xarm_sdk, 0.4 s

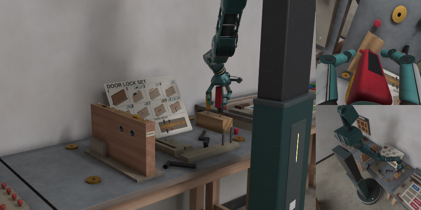R 390 -385 143, 0 0 -100, 16 99 0, 71, tips 0 -44 152, 38 22 152, -38 22 152. Base. Camera -689 1244 592, 66 -72 -23, -74 -68 0
arm.set_servo_cartesian([390.4, -385.2, 142.9, -179.9, 0.1, 170.7])
arm.set_gripper_position(407)
arm.move_thumb(0.0, -43.7, 152.3)
arm.move_index(37.8, 21.8, 151.9)
arm.move_middle(-37.8, 21.8, 152.4)
base.move(0.0, 0.0, 0.0)

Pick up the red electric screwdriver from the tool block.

arm.set_servo_cartesian([389.7, -385.1, 133.0, -179.8, 0.2, 170.7])
arm.set_gripper_position(324)
arm.move_thumb(0.0, -35.2, 152.3)
arm.move_index(31.3, 18.4, 151.9)
arm.move_middle(-31.3, 18.4, 152.5)
